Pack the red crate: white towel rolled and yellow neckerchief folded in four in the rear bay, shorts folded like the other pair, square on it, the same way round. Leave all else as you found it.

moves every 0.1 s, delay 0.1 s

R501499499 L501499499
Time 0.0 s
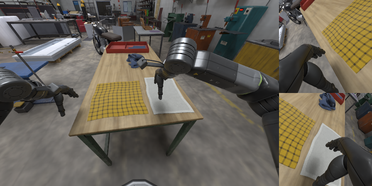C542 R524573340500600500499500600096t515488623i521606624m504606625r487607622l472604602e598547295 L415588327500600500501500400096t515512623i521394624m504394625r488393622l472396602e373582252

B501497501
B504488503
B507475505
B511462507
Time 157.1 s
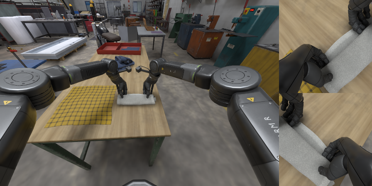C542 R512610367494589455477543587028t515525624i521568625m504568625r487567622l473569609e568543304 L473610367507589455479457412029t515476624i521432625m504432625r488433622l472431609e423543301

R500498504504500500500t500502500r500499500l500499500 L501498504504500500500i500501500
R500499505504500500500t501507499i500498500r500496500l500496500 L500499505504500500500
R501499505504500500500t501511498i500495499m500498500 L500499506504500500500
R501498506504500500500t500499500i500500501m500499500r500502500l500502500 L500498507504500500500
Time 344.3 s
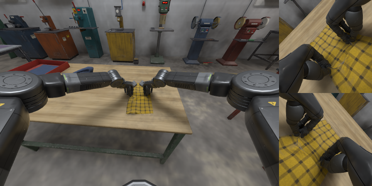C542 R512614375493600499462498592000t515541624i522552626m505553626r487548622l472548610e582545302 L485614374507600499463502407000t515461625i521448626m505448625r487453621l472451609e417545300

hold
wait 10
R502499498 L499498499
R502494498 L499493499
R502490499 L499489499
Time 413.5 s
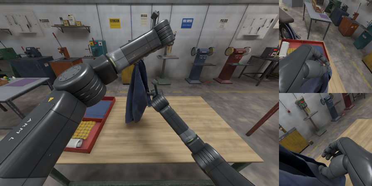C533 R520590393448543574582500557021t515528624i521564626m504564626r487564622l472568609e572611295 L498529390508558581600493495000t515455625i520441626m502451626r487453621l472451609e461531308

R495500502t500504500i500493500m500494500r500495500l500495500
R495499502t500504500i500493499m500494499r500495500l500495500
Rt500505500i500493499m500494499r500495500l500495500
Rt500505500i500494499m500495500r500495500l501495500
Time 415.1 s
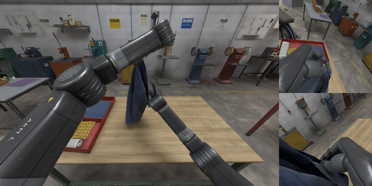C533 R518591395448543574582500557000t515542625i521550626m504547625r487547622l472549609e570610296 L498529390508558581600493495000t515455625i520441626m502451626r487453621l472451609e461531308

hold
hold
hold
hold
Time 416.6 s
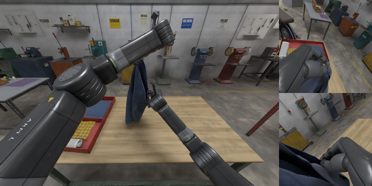C533 R518591395448543574582500557000t515542624i521550626m503547625r487547622l472549609e570610296 L498529390508558581600493495000t515455625i520441626m502451626r487453621l472451609e461531308

hold
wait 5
R500497498502497495500 L498498498500501501500
R501495497504493489500 L497499498500502502500e494496500
R502493496505491486500 L496499498500502503500e493495500
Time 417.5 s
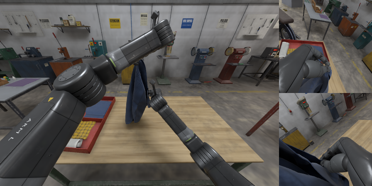C533 R518591395448544573581498558000t515542624i521550626m503547625r487547622l472549609e570610296 L498529390508558581600494495000t515455625i520441626m502451626r487453621l472451609e461531308

R502492496506491486500 L495498498500502503500e493495500
R501493496506492487500 L496499497499502503500e494496499
R501493496505492487500 L496499497499503503500e494496500
R501493496505492486500 L496499498499503503500e493496499
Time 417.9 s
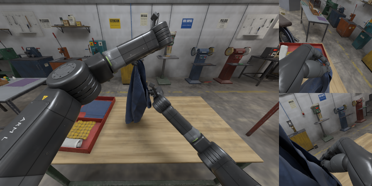C533 R519589394448549571570477567000t514543624i521550626m503547625r487547622l472549609e578608295 L497529389508559580600499491000t515455625i520441626m502451626r487453621l472451609e458529308

R502492496506491486500 L495498498499503503500e493495499
R501493496506491487500 L495499498499502503500e495495499
R501492496505491487500 L496499497499502503500e494495498
R501493496505492486500 L496499498499502503500e495495498
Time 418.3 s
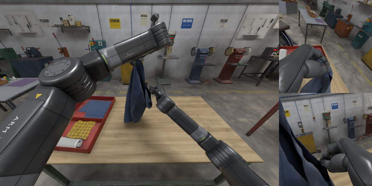C533 R520587393450553569557461572000t514543624i522550626m503547625r487547622l472549609e585605295 L496530389508560579599502488000t515455625i520441626m502451626r487453621l472451609e455527307

R502493496505492486500 L495498498500503503500e493495499
R501493496505492486500 L495498497500503503500e493497500
R501493496505491487500 L495499497499503503500e493499500
R500493496506491486500 L496499498499502503500e496500500
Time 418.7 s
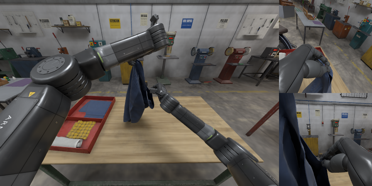C533 R521584391453558567540447574000t514544624i522550626m503547625r487547622l472549609e592600295 L494530389508561579599507484000t515455625i520441626m502451626r487453621l472451609e452525307

R501493496506491487500 L496499498499502503500e496500500
R501493496505492487500 L496499498499503503500e494500500
R501493496505492486500 L496499498499503503500e494500500
R501493496505492486500 L495499498500502503500e495499500
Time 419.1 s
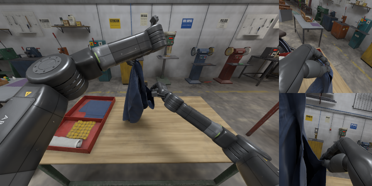C533 R522582390456562566517434573000t513544624i522550626m503548625r487547622l472549609e598594294 L493530389509563577597511480000t515455625i520441626m502451626r487453621l472451609e450525307

R501493495505491486500 L495499497500502503500
R501493495505491486500 L496499497499503503500
R501493496506491487500 L496498498499503503500
R501494496506491487500 L496498498499503504500
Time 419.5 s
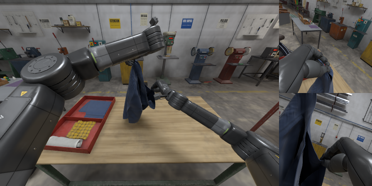C533 R523580389461565565495428569000t513545624i522550625m503548626r487547622l472549609e603587294 L492531388509565576596515476000t515455625i520441626m502451626r487453621l472451609e447525307

R501494496505492486500 L495499498500502504500
R501493496505492486500 L495499497500502503500
R500493496505492487500 L496499497499503503500
R500493496505491486500 L495499498499503503500
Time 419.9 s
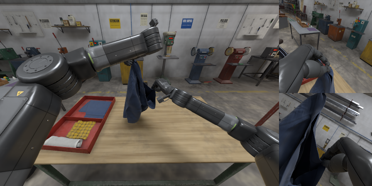C533 R524579388465567566476426563000t513545623i522550625m503549626r487547622l472549609e608580293 L491531388508565575594519474000t515455625i520441626m502451626r487453621l472451609e445524307

R500493495505491486500t508538476 L496498498499502503500
R501493495505491486500 L496498498500502503500
R500494495505492487500 L496499497500503503500
R501493496506492486500 L495499497499503503500
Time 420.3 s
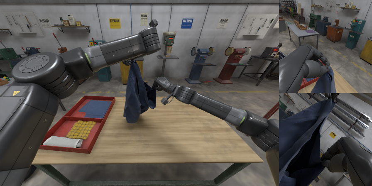C533 R525577387470568567455428553000t513546623i522550625m503549626r487547622l472549609e611571293 L490531388507567574593523470000t515455625i520441626m502451626r487453621l472451609e443524307

R500493496506491486500 L495499498499503503500
R501493496505491486500 L495498498499502503500
R501494495505492487500 L496499498499502503500
R501494495505492487500 L496499497499503503500
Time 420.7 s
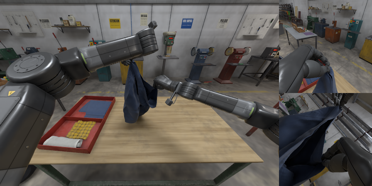C533 R526574386476568569434436540000t513546623i522550625m503550626r487547622l472549609e613559292 L488531388507568573590527466000t515455625i520441626m502451626r487453621l472451609e440524307

R500494495505491486500 L496499497500503503500
R500493495505491486500 L495498498500503503500
R499493495505492486500 L496498498499502504500
R500494495505492486500 L496499498499502504500
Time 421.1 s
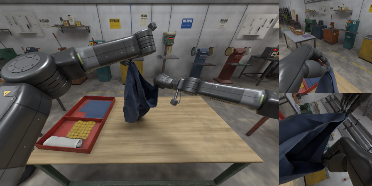C533 R527572384480567572419448527000t512547623i522549625m503550626r487547622l472549609e613545291 L487531387507569572587531462000t515455625i520441626m502451626r487453621l472451609e438524306

R501494496505491486500 L496499498499503503500
R502494496505491486500 L495499498500503503500
R501493495504493488500 L494499497500503503500
R501490493500500494500 L493503496499507506500
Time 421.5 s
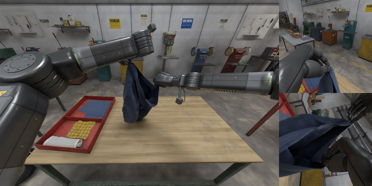C533 R528570383484565574408462513000t512547623i522549625m502550626r487547622l472549609e606525289 L486532387506570571584535459000t515455625i520441626m502451626r487453621l472451609e436524306

R500487492496507502500 L491505495498511509500
R500485492493511507500 L490508495497513510500
R499484493493512509500 L489508495497513510500
R499483493493512509500e510510497 L489508495497513510500
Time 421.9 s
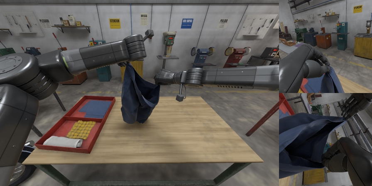C533 R529565381489569572411461524000t512547623i522550625m502550627r487547622l472549609e606520286 L483535386508574567573542446000t515455625i520441626m502451626r487453621l472451609e428524305

R500483492494512508500e509509497 L489507495497513510500
R499482492494512508500i496475487 L489507494497513510500
R499483492493512509500 L489506494497513510500
R500483493493512509500 L489507495497513510500
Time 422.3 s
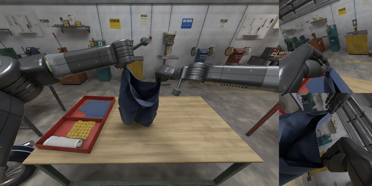C533 R529559379492573567420454540000t513547623i522550626m503550627r487547622l472549609e610523285 L479538384508577563557548434000t515455625i520441626m502451626r487453621l472451609e419526303

R500483493494511509500 L489508495497513510500
R500483493494511508500 L489508495497513510500
R500483492493512508500 L490508495498513510500
R499482492493512509500t508537477 L490507495498513510500
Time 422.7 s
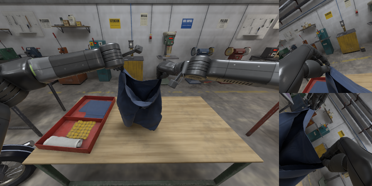C533 R529553376492578562434450556000t513547623i522550626m503550627r487547622l472549609e610523284 L475542383508581558537552423000t515455625i520441626m502451626r487453621l472451609e410528300

R499483492493512509500 L490508494497513510500
R500483493494512509500 L490507494497514510500
R501483493494512508500e494489497 L490508495497514510500
R501483493493511508500e494488496 L490508495497513510500
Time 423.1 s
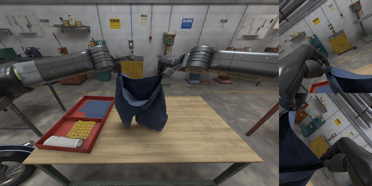C532 R529546373492584554454449572000t513547623i522550626m503550627r487547622l472549609e609520283 L471546381507584553511552415000t515455625i520441626m502451625r487453621l472451609e402530296

R500484493494511508500e494489497 L491507495497512510500
R500489494496507505500 L494503496499508506500
hold
L500499499
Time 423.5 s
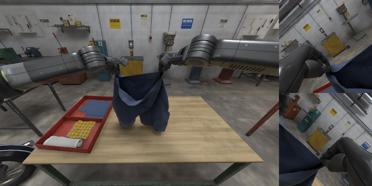C532 R530542371491587549467451581000t513547623i522550626m503550627r487547622l472549609e607516282 L468549380504587550494550414000t515455625i520441626m502451625r487453621l472451609e397531293

hold
hold
hold
hold
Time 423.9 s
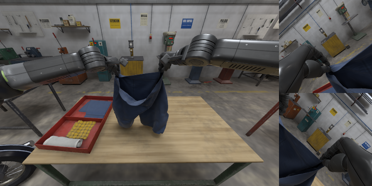C533 R530542371491587549467451581000t513547623i522550626m503550627r487547622l472549609e607516282 L468549380504587550493550414000t515455625i520441626m502451625r487453621l472451609e397531293

hold
hold
hold
hold
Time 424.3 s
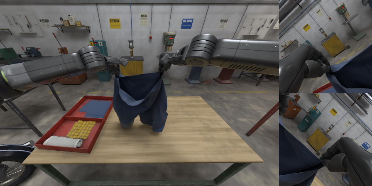C532 R530542371491587549467451581000t513547623i522550626m503550627r487547622l472549609e607516282 L468549380505587550493550414000t515455625i520441626m502451625r487453621l472451609e397531293

hold
hold
hold
hold
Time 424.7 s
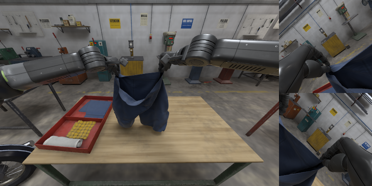C532 R530542371491587549467451581000t513547623i522550626m503550627r487547622l472549609e607516282 L468549380505587550494550414000t515455625i520441626m502451625r487453621l472451609e397531293

hold
hold
hold
hold
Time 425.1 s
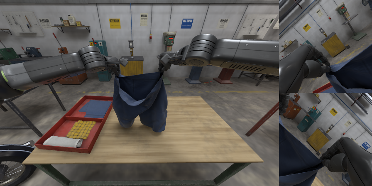C532 R530542371491587549467451581000t513547623i522550626m503550627r487547622l472549609e607516282 L468549380505587550494550414000t515455625i520441626m502451625r487453621l472451609e397531293

hold
hold
hold
hold
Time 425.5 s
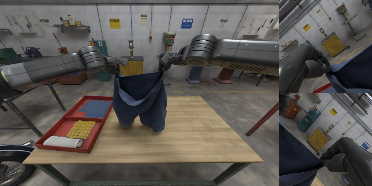C532 R530542371491587549467451581000t513547623i522550626m503550627r487547622l472549609e607516282 L468549380505587550494550414000t515455625i520441626m502451625r487453621l472451609e397531293

hold
hold
hold
hold
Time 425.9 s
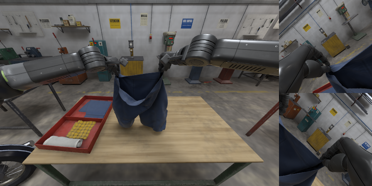C532 R530542371491587549467451581000t513547623i522550626m503550627r487547622l472549609e607516282 L468549380505587550494550414000t515455625i520441626m502451625r487453621l472451609e397531293

hold
hold
hold
hold
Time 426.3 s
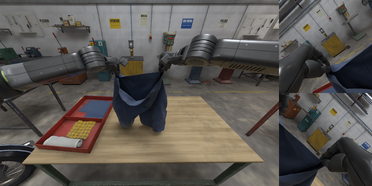C532 R530542371491587549467451581000t513547623i522550626m503550627r487547622l472549609e607516282 L468549380505587550494550414000t515455625i520441626m502451625r487453621l472451609e397531293

hold
hold
hold
hold
